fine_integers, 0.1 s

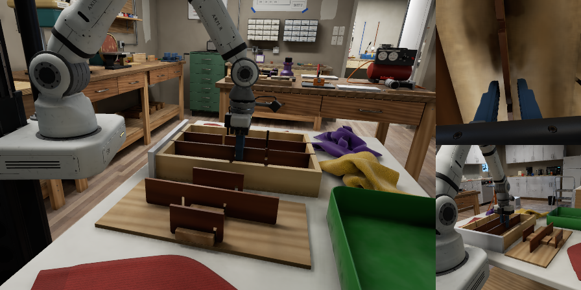R 537 -49 49, 1 0 -100, -26 -97 0, 23. Camera 411 -771 345, 8 93 -35, 100 -8 3
53738,-4862,4879,31134,-4095,93,2256

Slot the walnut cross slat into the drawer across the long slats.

53729,-4872,4881,31142,-4109,112,2660
